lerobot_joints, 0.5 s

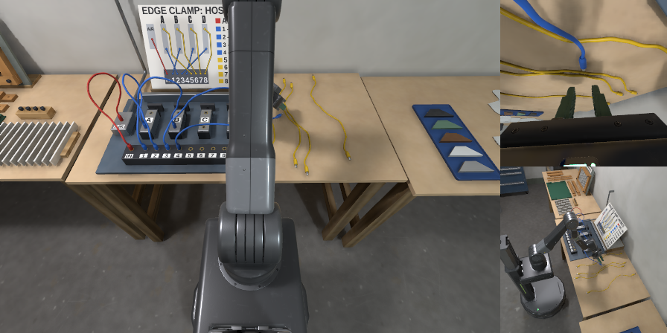R joints 1 52 100 -89 30 -48, 643 -122 890, 40 -51 -76, 78 62 -1, 26. Torso joints 483. Base. Head 0 55. Camera -95 0 1514, 57 0 -82, 0 -100 0
{"j1.pos": 0.7, "j2.pos": 51.7, "j3.pos": 99.6, "j4.pos": -88.8, "j5.pos": 30.4, "j6.pos": -48.4, "grip.pos": 24, "t1.pos": 483.1, "forward.pos": 0.0, "left.pos": 0.0, "turn_left.pos": 0.0, "pan.pos": -0.1, "tilt.pos": 55.0}

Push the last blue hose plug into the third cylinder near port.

{"j1.pos": 1.4, "j2.pos": 53.8, "j3.pos": 99.5, "j4.pos": -94.1, "j5.pos": 29.8, "j6.pos": -43.3, "grip.pos": 24, "t1.pos": 483.1, "forward.pos": 0.0, "left.pos": 0.1, "turn_left.pos": 0.0, "pan.pos": 0.0, "tilt.pos": 55.0}
